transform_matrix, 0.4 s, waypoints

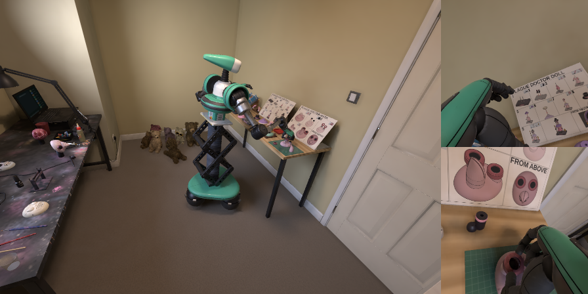R 547 -322 42, 12 16 -98, 76 -65 -2, 18, tips 17 23 107, 17 68 108, 6 44 66, -10 41 60, -21 40 54. L 490 306 316, 63 -23 -74, -77 -9 -63, 96, tips 15 12 123, 21 -106 124, 4 -106 125, -13 -107 122, -28 -104 102. Base. Camera -687 -1365 782, 41 76 -50, 90 -44 6
right matrix: 0.635 0.764 0.116 0.547 0.746 -0.645 0.165 -0.322 0.201 -0.018 -0.979 0.042; gripper: 0.018; thumb: 0.017 0.023 0.107; index: 0.017 0.068 0.108; middle: 0.006 0.044 0.066; ring: -0.010 0.041 0.060; little: -0.021 0.040 0.054
left matrix: -0.079 -0.769 0.635 0.490 -0.968 -0.093 -0.233 0.306 0.238 -0.633 -0.737 0.316; gripper: 0.096; thumb: 0.015 0.012 0.123; index: 0.021 -0.106 0.124; middle: 0.004 -0.106 0.125; ring: -0.013 -0.107 0.122; little: -0.028 -0.104 0.102
base: 0.000 0.000 0.000

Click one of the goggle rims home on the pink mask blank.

right matrix: 0.636 0.763 0.119 0.548 0.745 -0.646 0.164 -0.322 0.202 -0.016 -0.979 0.035; gripper: 0.015; thumb: 0.017 0.025 0.106; index: 0.018 0.064 0.107
